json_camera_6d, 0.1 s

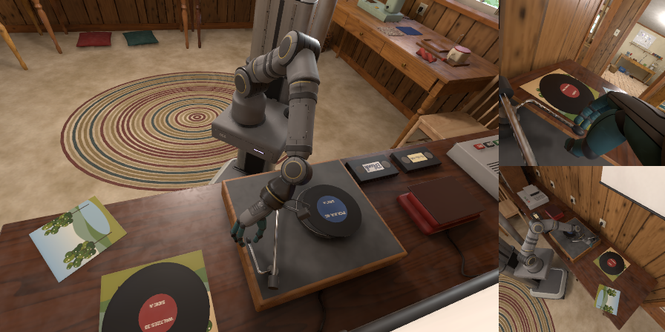R -2 190 629, -10 86 50, -94 8 -33, 24, tips 13 20 104, 18 55 105, 4 57 105. Camera 718, 10 -65 -75
{"arm": {"position": [-0.002, 0.190, 0.629], "rotation": [0.326, 0.499, -0.803, -0.940, 0.084, -0.330], "gripper": 0.024, "thumb": [0.013, 0.020, 0.104], "index": [0.018, 0.055, 0.105], "middle": [0.004, 0.057, 0.105]}}

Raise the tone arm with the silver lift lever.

{"arm": {"position": [-0.002, 0.191, 0.630], "rotation": [0.327, 0.497, -0.803, -0.940, 0.085, -0.330], "gripper": 0.017, "thumb": [0.013, 0.024, 0.104], "index": [0.018, 0.050, 0.105], "middle": [0.004, 0.053, 0.105]}}
